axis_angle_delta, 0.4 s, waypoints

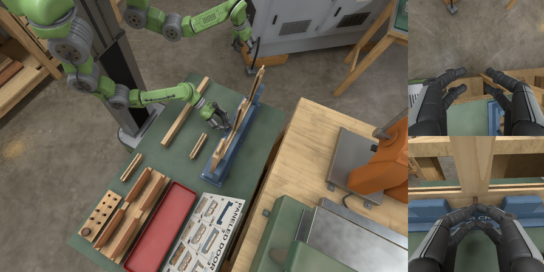R 589 -16 67, 87 -2 -49, -2 -100 0, 0, tips 18 -4 146, 18 8 147, -18 6 147, -18 -6 147. L 496 391 169, 26 24 -94, 97 -7 25, 34, tips 19 25 146, 18 -25 146, -18 -26 147, -18 25 147. Base. Camera 712 -497 972, -19 38 -91, 88 47 1

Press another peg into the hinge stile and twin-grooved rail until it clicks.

right position: -2.2 -2.1 1.2; rotation: 0.71 0.51 -0.50 4.6; thumb: 0.1 0.1 -0.2; index: 0.0 -0.4 -0.3; middle: 0.0 -0.4 -0.3; ring: 0.0 0.5 -0.3
left position: 0.0 0.0 0.0; rotation: 0.94 0.35 0.02 0.1; gripper: 3.4; thumb: 0.0 0.0 0.0; index: 0.0 0.0 0.0; middle: 0.0 0.0 0.0
base: 0.0 0.0 0.0
